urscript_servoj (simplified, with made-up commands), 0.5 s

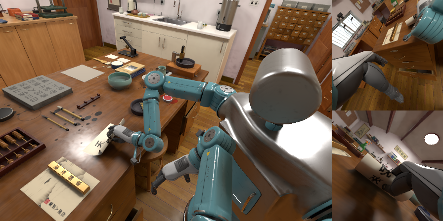R joints 108 43 -123 120 12 -115 128, 585 -328 30, 48 -47 -74, 53 -53 67, 0, tips 16 44 122, 20 57 124, 5 60 124. L joints 106 4 -82 128 60 -116 114, 403 -27 92, 0 0 -100, -100 0 0, 96, tips 15 12 123, 21 -106 124, 4 -106 125. Torso joints 140. Camera 544 214 607, -28 -74 -61, -95 29 9
right: servoj([1.8842, 0.7495, -2.1441, 2.0988, 0.2077, -2.0066, 2.2409])
right: rq_move(255)
right: set_thumb([0.016, 0.044, 0.122])
right: set_index([0.020, 0.057, 0.124])
right: set_middle([0.005, 0.060, 0.124])
left: servoj([1.8468, 0.0680, -1.4358, 2.2294, 1.0484, -2.0191, 1.9916])
left: rq_move(0)
left: set_thumb([0.015, 0.012, 0.123])
left: set_index([0.021, -0.106, 0.124])
left: set_middle([0.004, -0.106, 0.125])
set_torso([0.140])

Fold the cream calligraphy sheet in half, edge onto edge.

right: servoj([1.9168, 0.8029, -2.0436, 2.1530, 0.3641, -1.9441, 2.1796])
right: rq_move(0)
right: set_thumb([0.015, -0.013, 0.123])
right: set_index([0.021, 0.104, 0.125])
right: set_middle([0.004, 0.105, 0.126])
left: servoj([1.8467, 0.0685, -1.4362, 2.2276, 1.0477, -2.0176, 1.9898])
